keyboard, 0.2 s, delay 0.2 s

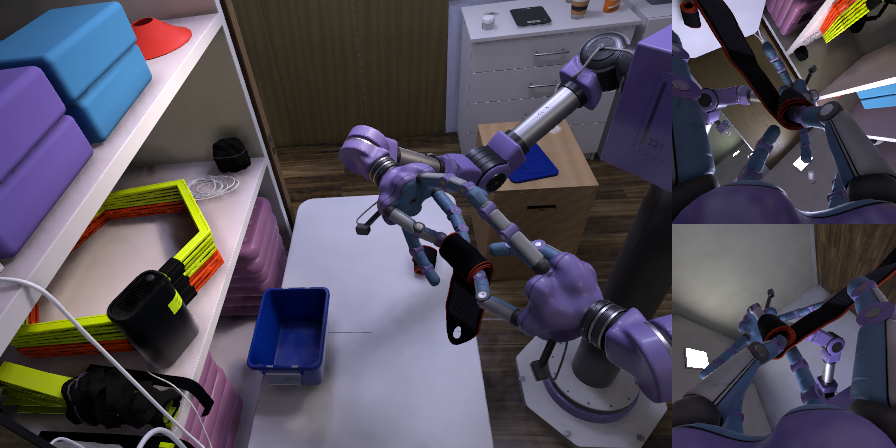R 118 595 538, 53 22 -82, 80 20 57, 3, tips 0 -8 182, 116 0 177, 1 15 182, -115 0 177. L 164 583 478, -53 23 82, -80 17 -57, 24, tips 0 22 179, 146 0 158, 0 -22 179, -146 0 158. Camera 1140, -10 69 71, 99 15 0

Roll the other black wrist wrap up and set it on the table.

R> x3 L> f2 s1 k2 e1 j3 x10 thumb 0 -2 0 middle 0 2 0
